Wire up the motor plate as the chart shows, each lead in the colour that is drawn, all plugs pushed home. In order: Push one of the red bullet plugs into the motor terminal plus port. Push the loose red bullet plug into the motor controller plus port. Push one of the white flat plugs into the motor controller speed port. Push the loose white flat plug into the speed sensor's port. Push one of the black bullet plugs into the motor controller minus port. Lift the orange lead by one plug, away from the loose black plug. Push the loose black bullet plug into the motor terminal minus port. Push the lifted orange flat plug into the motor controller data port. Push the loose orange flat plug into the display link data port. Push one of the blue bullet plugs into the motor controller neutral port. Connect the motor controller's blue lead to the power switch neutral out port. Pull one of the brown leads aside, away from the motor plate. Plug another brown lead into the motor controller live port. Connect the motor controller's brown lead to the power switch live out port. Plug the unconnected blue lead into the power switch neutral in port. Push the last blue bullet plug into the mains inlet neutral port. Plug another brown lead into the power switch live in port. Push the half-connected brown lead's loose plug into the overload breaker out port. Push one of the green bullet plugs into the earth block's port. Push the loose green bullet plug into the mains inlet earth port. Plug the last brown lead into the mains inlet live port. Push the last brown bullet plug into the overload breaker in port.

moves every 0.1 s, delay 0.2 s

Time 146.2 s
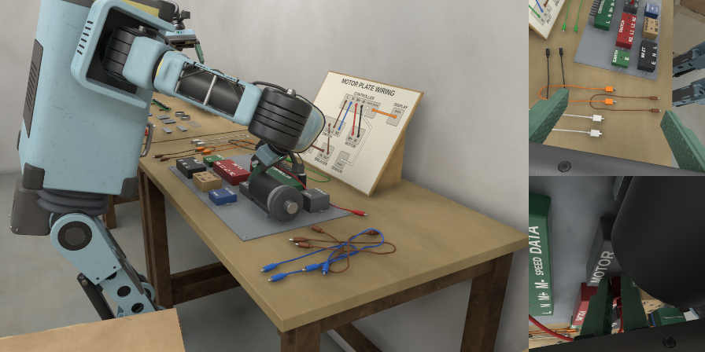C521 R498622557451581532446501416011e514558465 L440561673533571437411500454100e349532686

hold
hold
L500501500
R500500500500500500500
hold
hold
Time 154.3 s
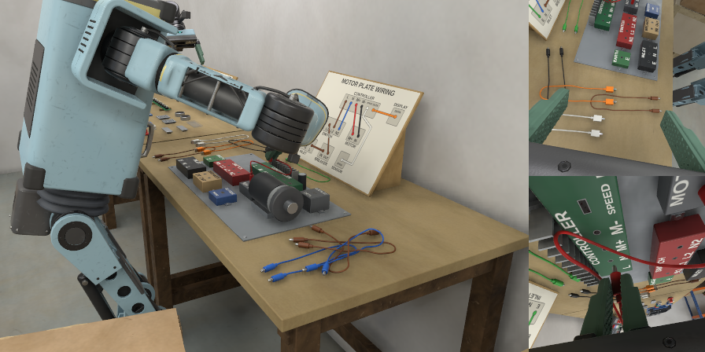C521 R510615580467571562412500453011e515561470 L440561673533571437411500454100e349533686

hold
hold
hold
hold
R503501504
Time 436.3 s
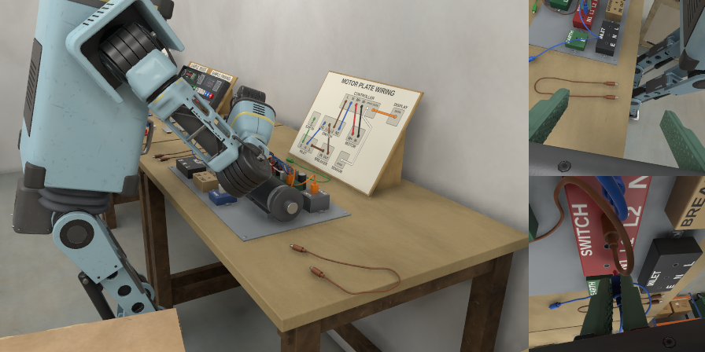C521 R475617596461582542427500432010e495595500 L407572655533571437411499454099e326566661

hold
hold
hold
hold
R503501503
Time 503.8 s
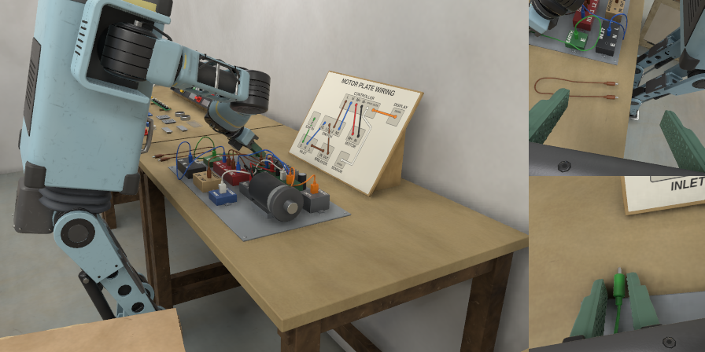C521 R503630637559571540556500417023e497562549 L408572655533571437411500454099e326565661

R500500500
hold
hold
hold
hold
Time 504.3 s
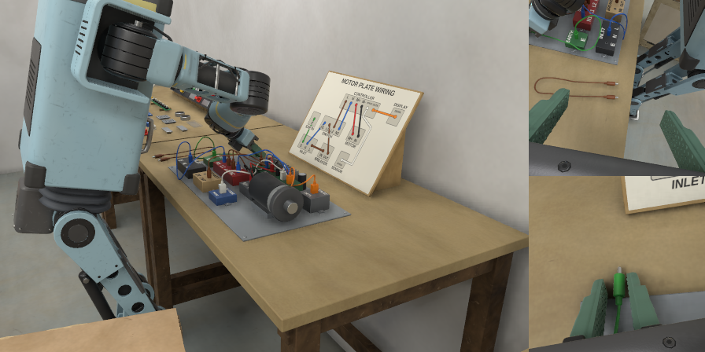C521 R503630637559571540556500417023e497562549 L408572655533571437411499454099e326565661

hold
R500500501500500500477
hold
hold
hold
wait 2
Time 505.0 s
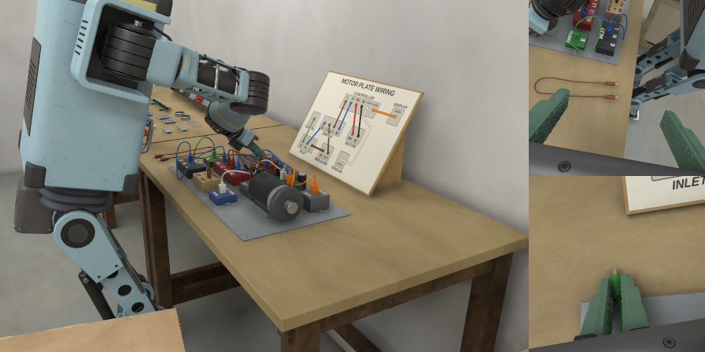C521 R503630638559570540556500417011e497562549 L408572655533571437411500454099e326565661

R500484500500501502500
R499466500501502503500
R497451499503503506500
R491447499504503510500
R474452498505503515500e512479494
R456465497505502519500e506489497
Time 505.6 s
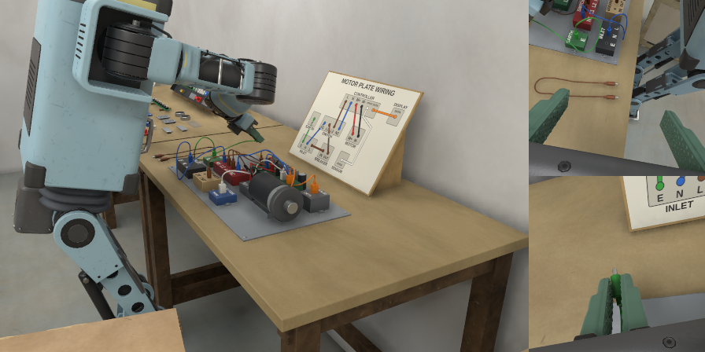C521 R502614637555573541554507416011e501556547 L407572655533571437411500454099e326565661

R445478494503501523500e502500497
R441488490500499526500
R441494485495497530500
R442497480491497533500
R447497475487497533500
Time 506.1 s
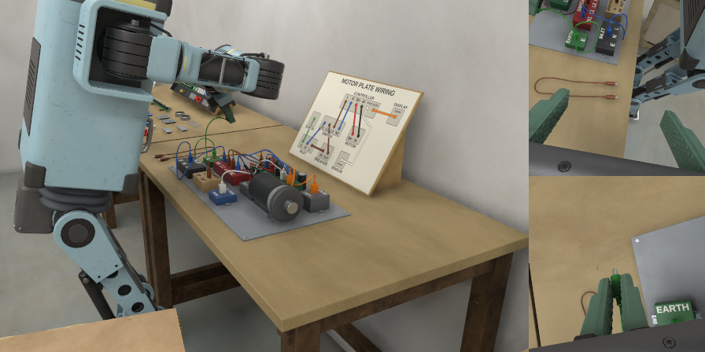C521 R475600633522588543545531416011e505552544 L407572655533571437411500454099e326565661

R452496470483496532500
R461491465480497531500
R470488460478499529500
R480496456476500527500
R489511458475501526500
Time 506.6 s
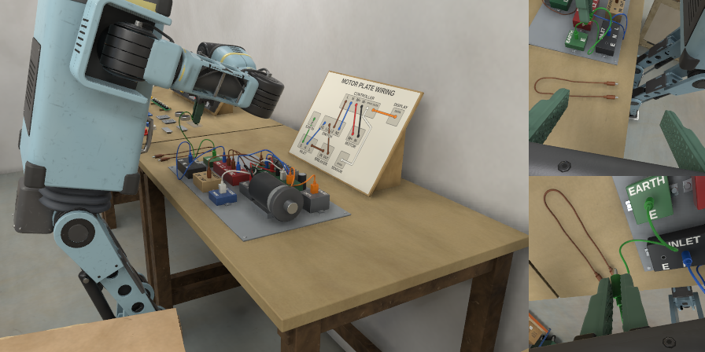C521 R450596617465592516531527409011e503561542 L407572655533571437411500454099e326565661

R495532474477502523500
R498547490482502518500
R498545498490501510500
R499535500496501502500
R500519500
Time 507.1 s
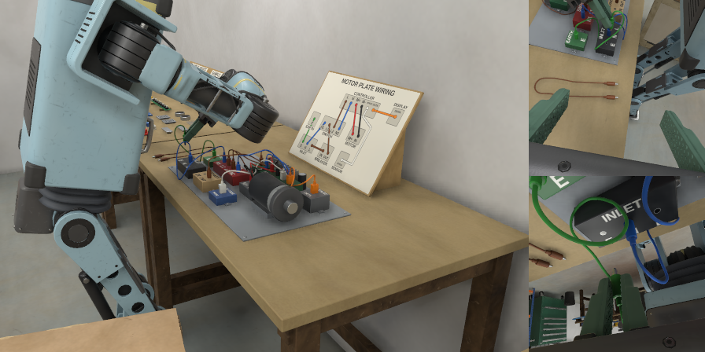C521 R446609603431571485522501403011e500574536 L408572655533571437411499454099e326565661

hold
hold
hold
R501503503
R502505506
R502505505
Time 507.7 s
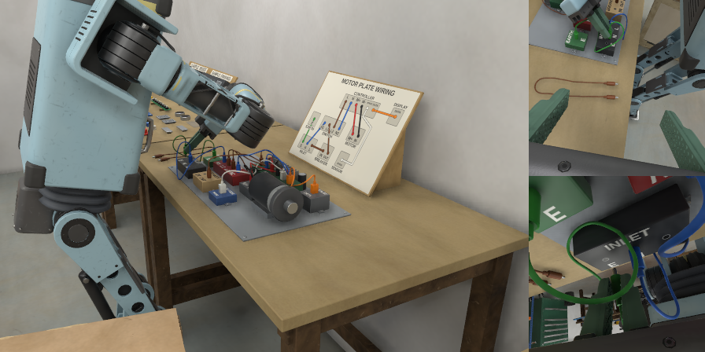C521 R446616603431571484522499402011e497578536 L408572655533571437411500454099e326565661

R501504502
R500503500
R500503500
R500503500
R500503500
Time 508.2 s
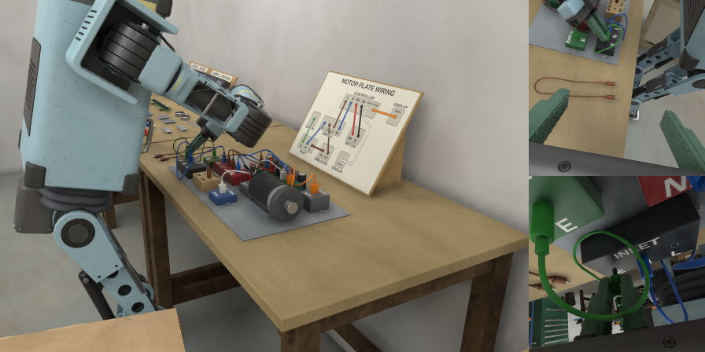C521 R447619605431571484522499402011e496578537 L408572655533571437411499454099e326565661

R500503499500500500500
hold
hold
R500503499
R500505499
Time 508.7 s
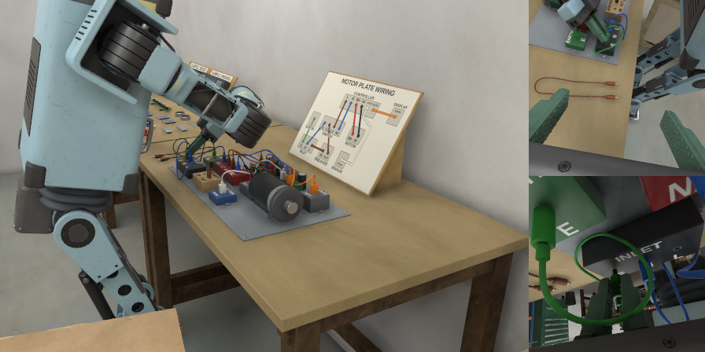C521 R447619605431570485522500402011e496578537 L408572655533571437411499454099e326565661

R500507500
R500509500
R500510500
R500512499
R500513499
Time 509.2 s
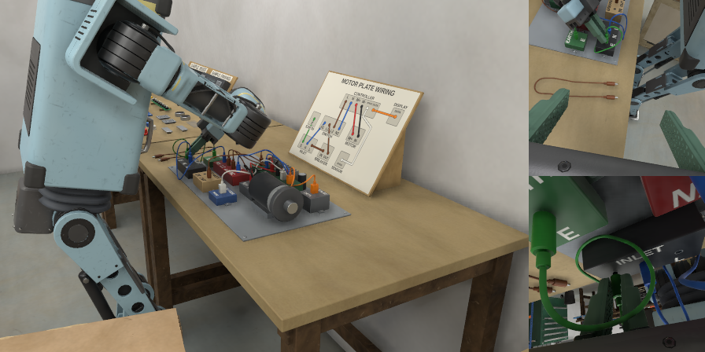C521 R447620605430570484522500402011e495579538 L407572655533571437411500454099e326565661

R501512499
R501515500
R500500500500500499500
R501500500
hold
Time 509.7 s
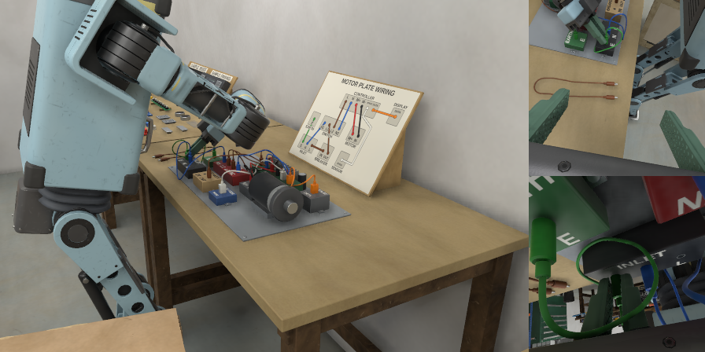C521 R446621605429569484522500403011e494579538 L407572655533571437411500454099e326565661

hold
hold
hold
R501500500500500499511 L505500494502503496460
R502497500 L510499488503506491460
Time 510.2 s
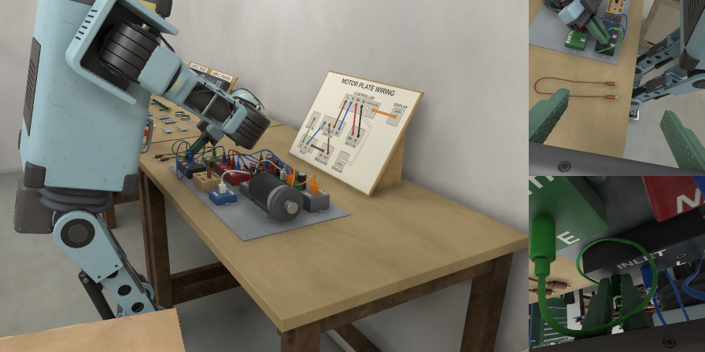C521 R446621605430570484522500402011e495579537 L407572655533571437411500454099e326565661

R506482501 L513498484504509487460
R511465503500500500540 L514498482505511485460
R515452503501499500540 L515499481505512483466
R517445501503496501540 L515500481504513482500
R517443491507491503540 L514503481503515481500
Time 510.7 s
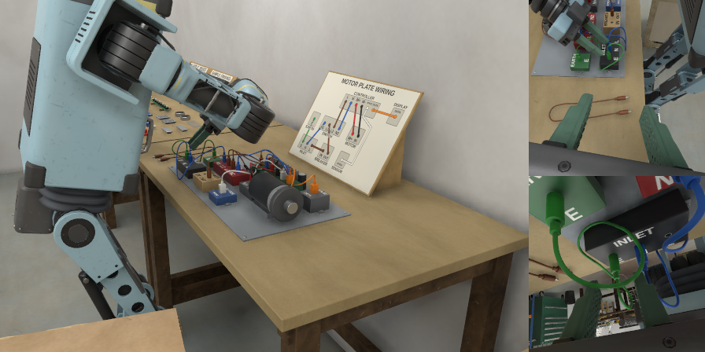C521 R450611606431570485522500402043e497575538 L413571648538568437408522468045e327568661

R518446479511487504536e521476487 L514506482502516482500
R521454466513483505500e525477476 L514510482500516483500
R523463457513481506500e527476467 L513514483499517484500
R524472450513480507500e527475459 L511519484498519487500
R524477446514480507500e524474454 L510522485498521491500
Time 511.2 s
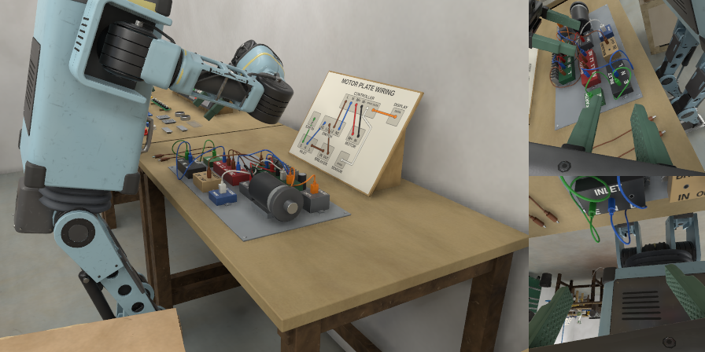C521 R460583595431570482543519412100e508562532 L421574637539556427416553496033e332575659

R525483444514479506500e520474451 L509526487498522496500e524502518
R525487443513479505500e516474450 L507528490498522501500e530500522
R525490442513480503500e512474448 L505528492500522506500e535498524
R525492441513481500500e507473444 L503527493502521510500e539500521
R524494440514483496500e501476440 L502526494505519513500e541502517
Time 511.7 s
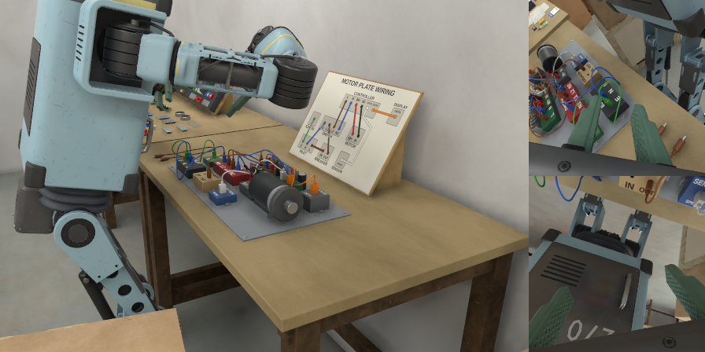C521 R474572566433569473568544442100e521548507 L426588630512550414425562525033e343578666

R524496440516485493500e494478434 L502526495507517515500e541500515
R524498440518487491500e485480427 L501525496508516515500e540498514
R524499441520488489500e475485421 L500523497509515515500e539498510
R522500445522489488500 L500523497510513515500e536499506
R520500449523490488500 L500522498511512513500e534500503
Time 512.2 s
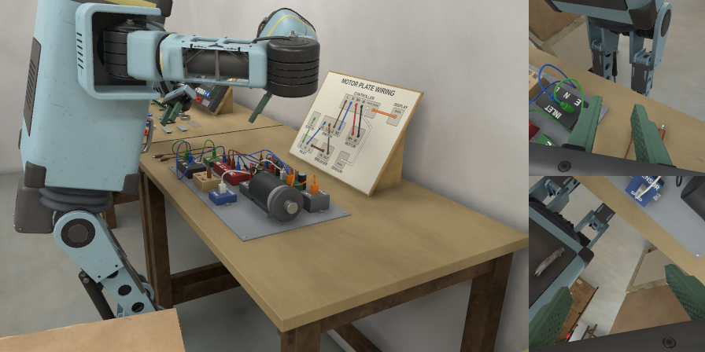C521 R487569533449584480586547478100e519535472 L428602628469556423427538557033e365578676

R519501452523491489500 L499521498510511512500e531500501
R518501454524492490500 L499522499510510511500e529501500
R518501456525492491500 L499522499510509510500e526500499
R518502456526491493500 L498522498507506507500e518500499
R518501454526490494500 L497521498504503503500e510499500
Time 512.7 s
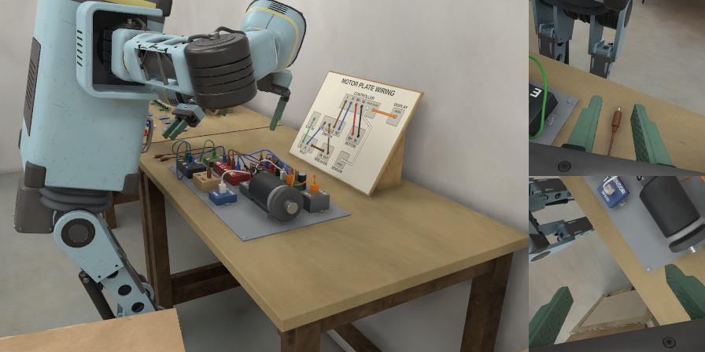C521 R498570506470594514595529512100e490531431 L428614627441558444436508576033e384578678

R519501453526490494500 L496520497502502501500e505499501
R520501452527489495500 L496518497e503497502
R520502454525489497500 L497514498e502496502
R516502462519491499500
R511501475512494499500
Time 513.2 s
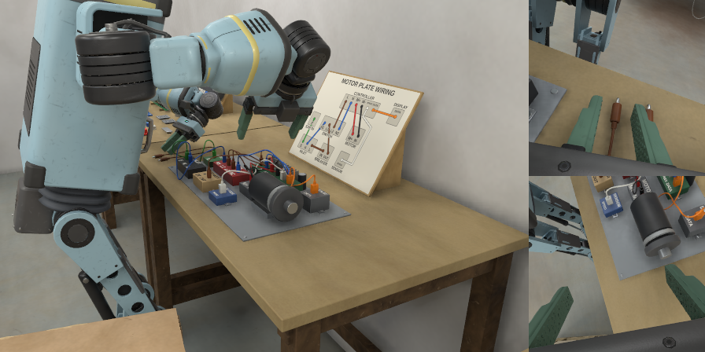C521 R509570481472580554592506539100e457527415 L426625625435558451440500580033e390578678

R505500489 L500500500
hold
R500500501499499500500
hold
R500500500 L500501500
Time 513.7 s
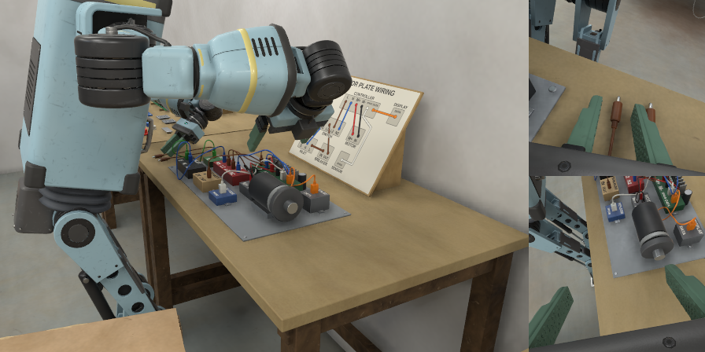C521 R513570471469571563589499545100e456528415 L425626625435558450439500580033e390577678

L498502499500500501500
L496504499e501498501
L496505499500500500488e501497502
L498505500
L498505499
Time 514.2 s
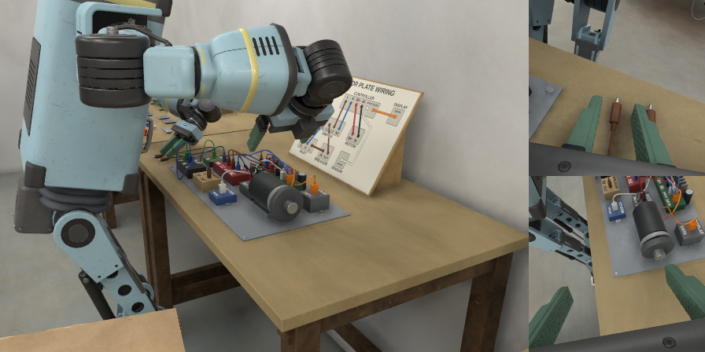C521 R513570471469572562589499546100e456528415 L424627625435557450439500580033e390577678

L498505499
L498505499
L499505499
L500506500
L500506500
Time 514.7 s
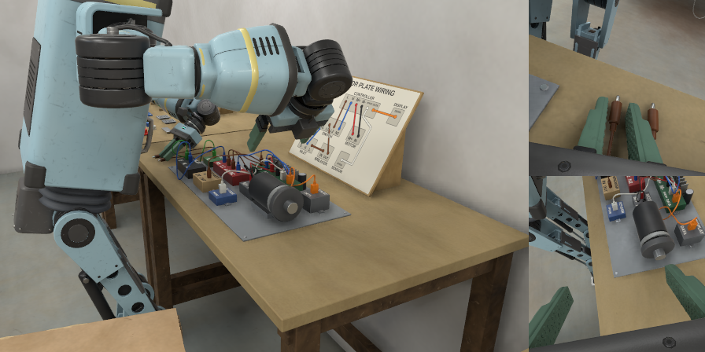C521 R513570471469572562589499546100e456528415 L423630625435557450439500580021e389577678

L500500500
hold
hold
hold
hold
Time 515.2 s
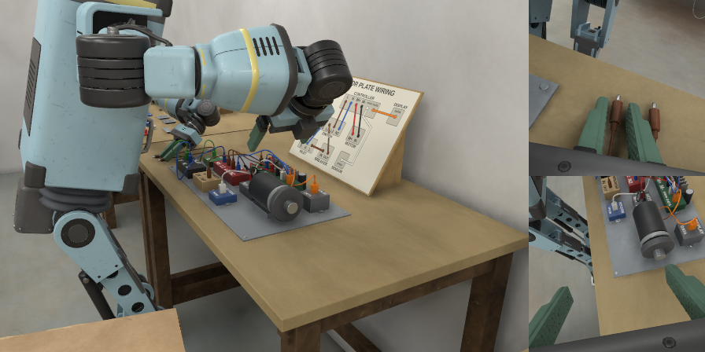C521 R513571472469572562589499546100e456528415 L423630624435557450439500580021e389577678

hold
L500500500500501500480
hold
hold
hold
hold
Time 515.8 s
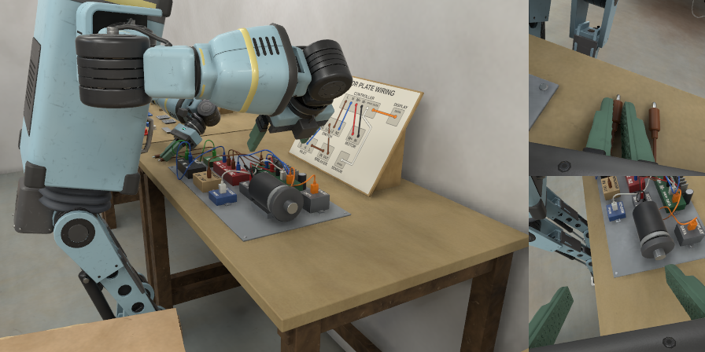C521 R513570471469572562589499546100e456528415 L423630624434557451440500580011e389578678

hold
L501487500499504497500e504489507
L502473499498510492500e507480511
L504467497496518486500e512477511
L505468494493525482500e515480508
L507471492490528481500e519481507
L509473490488529481500e520483504
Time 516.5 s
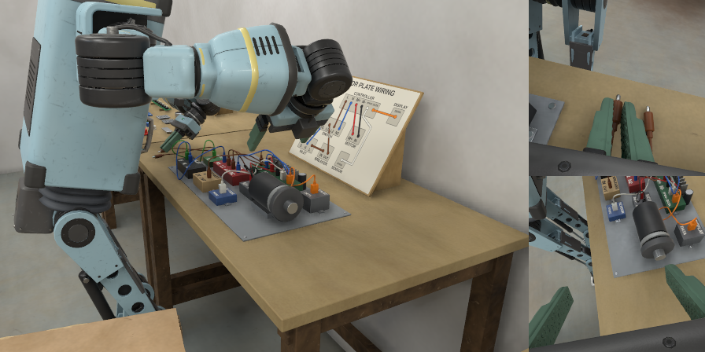C521 R513570472469572562589499546100e456528415 L424621624435564459454509588010e392570682

L511476487487529482500e521483502
L513478485485529484500e522487499
L514481483484529486500e523493496
L515483481484529486500e526490495
L517485479484529487500e528491493
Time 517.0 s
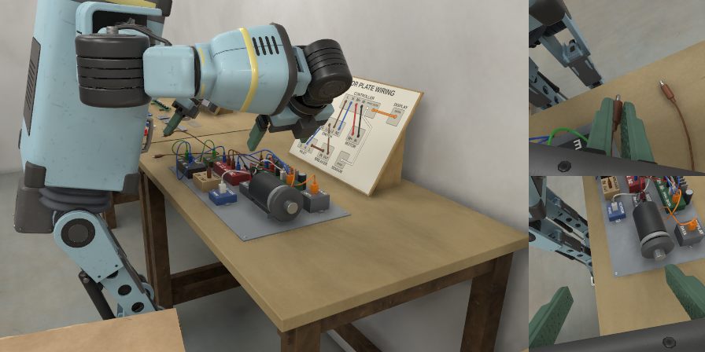C521 R513570471469572562589499546100e456528415 L430605617444579477519540590010e406561683

L518488479484530488500
L518490478485531488500e529496488
L519492477485531487500e530490488
L519494477485530487500e526495487
L519497477485530487500e521502485
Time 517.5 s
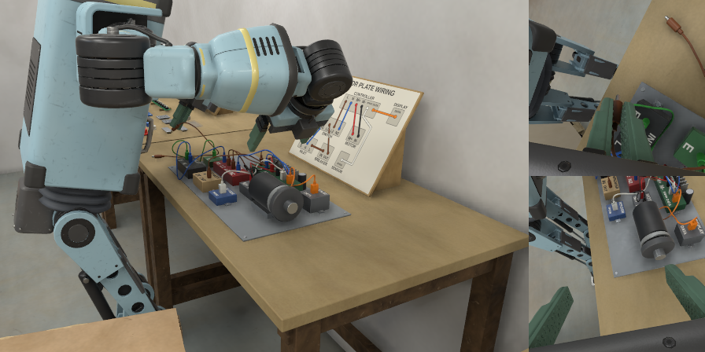C521 R513571472469572562589499546100e456528415 L438599607451586482568550554010e418558678

L519499477484529486500
L518501478483529486500
L517505478482529488500
L518507478480528489500
L517511479479528491500
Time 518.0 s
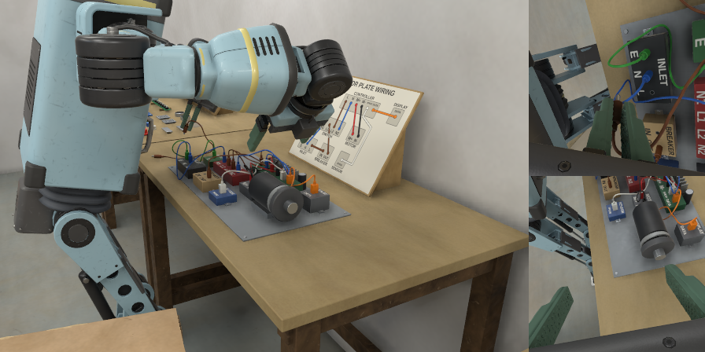C521 R513571471469572562589499546100e456528415 L448597594463591480593536492010e429559671

L516515481478528493500
L513522484479527495500
L509528489482524497500
L504532494489514498500
L501530499496505499500
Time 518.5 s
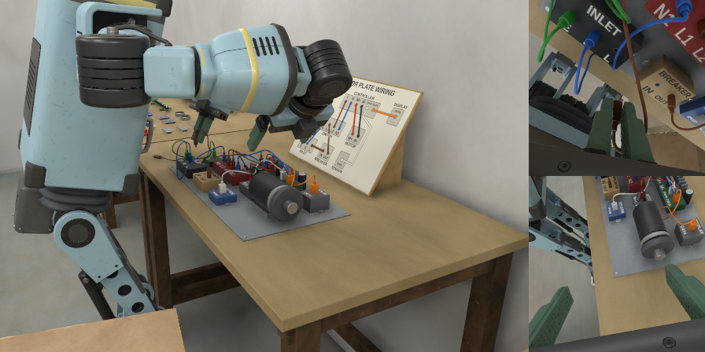C521 R513570471469572562589499546100e456528415 L457605583461585464577508437010e432568664

L499518500
hold
L501500500
hold
hold
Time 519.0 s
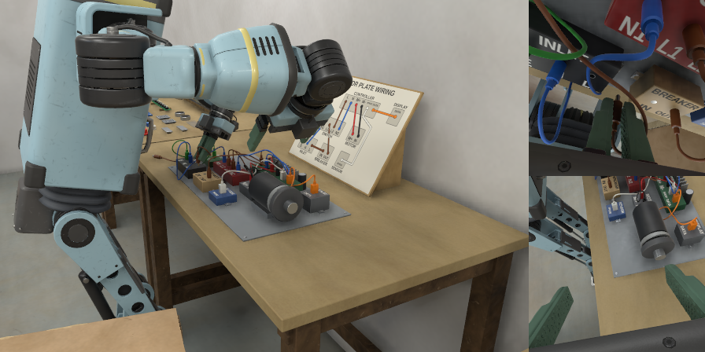C521 R513570472469572562589499546100e456528415 L458616582457582461568500427010e430575661

hold
hold
hold
hold
hold
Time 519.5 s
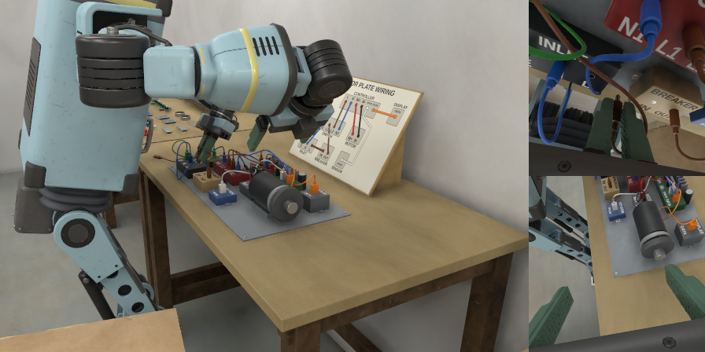C521 R513570471469572562589499546100e456528415 L458616582457582461568500427010e430575661

hold
hold
hold
hold
hold
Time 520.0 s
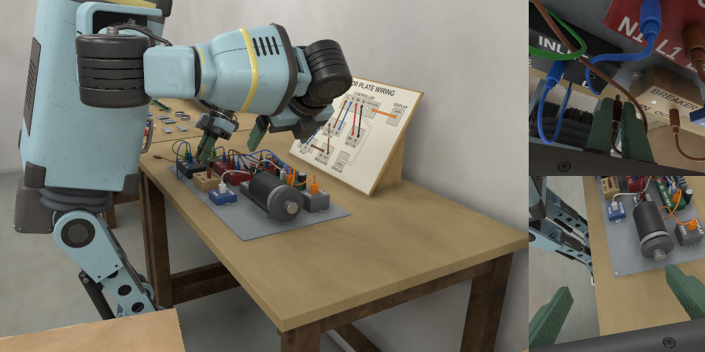C521 R513570471469572562589499546100e456528415 L458616582457582461568500427010e430575661

hold
hold
L499503501
L497506503
L496506504
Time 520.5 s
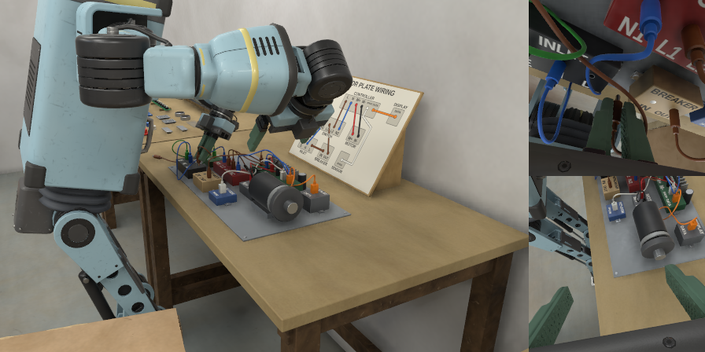C521 R513571471469572562589499546100e456528415 L458616582457582461568500427010e430575661

L496503504
L496501506
L495501509
L494500510
L494500510
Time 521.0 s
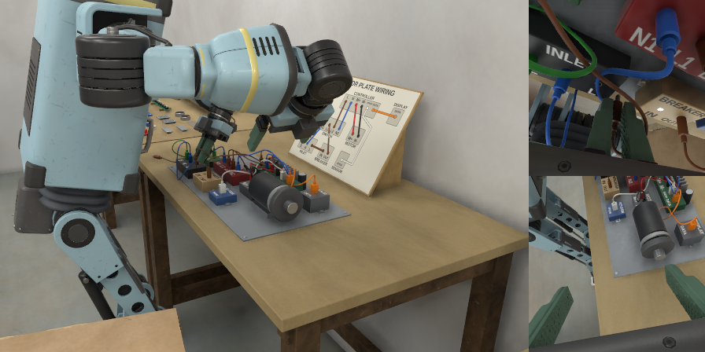C521 R513571471469572562589499546100e456528415 L457618584457582461568500427010e427575663

L495500509
L497500508
hold
hold
L501499500
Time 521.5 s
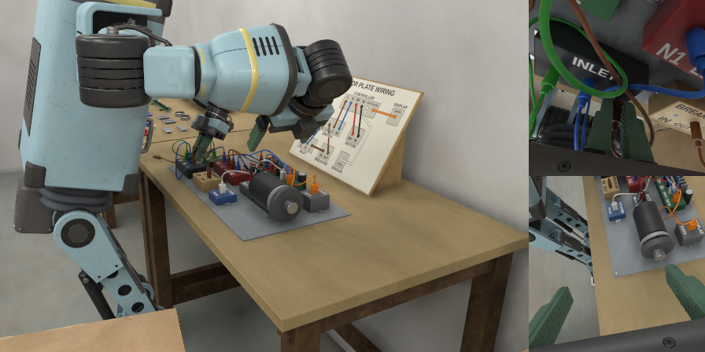C521 R513570471469572562589499546100e456528415 L454618589458582461568500427010e423575666

hold
hold
hold
L499500500
hold
